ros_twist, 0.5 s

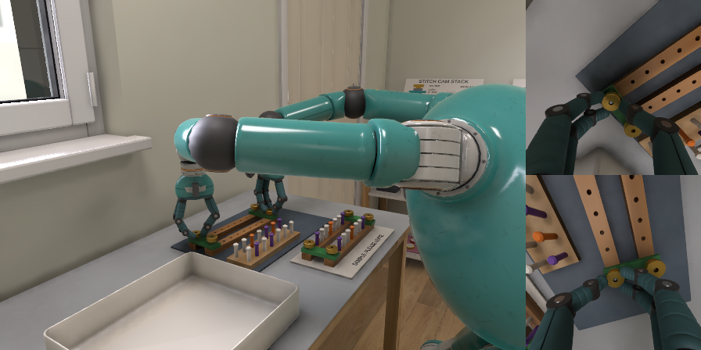R 535 -4 51, 0 0 -100, 95 -30 0, 15, tips 0 -16 145, 12 17 146, -12 15 146. L 602 224 49, 0 1 -100, -68 -73 -1, 14, tips 0 15 145, 12 -20 147, -12 -12 145. Base. Camera -55 900 445, 54 -80 -27, -83 -56 -2

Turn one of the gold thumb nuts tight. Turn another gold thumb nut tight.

right_twist: {linear: {x: 0.000, y: 0.000, z: 0.000}, angular: {x: 0.00, y: 0.00, z: -0.02}}
right_gripper: {position: 0.000}
right_thumb: {thumb_x: 0.000, thumb_y: 0.000, thumb_z: 0.000}
right_index: {index_x: 0.000, index_y: 0.000, index_z: 0.000}
right_middle: {middle_x: 0.000, middle_y: 0.000, middle_z: 0.000}
left_twist: {linear: {x: 0.000, y: -0.001, z: 0.002}, angular: {x: 0.00, y: 0.00, z: 0.00}}
left_gripper: {position: 0.017}
left_thumb: {thumb_x: 0.000, thumb_y: 0.031, thumb_z: 0.010}
left_index: {index_x: 0.000, index_y: -0.040, index_z: 0.012}
left_middle: {middle_x: 0.000, middle_y: -0.010, middle_z: 0.001}
cmd_vel: {linear: {x: 0.000, y: 0.000}, angular: {z: 0.000}}
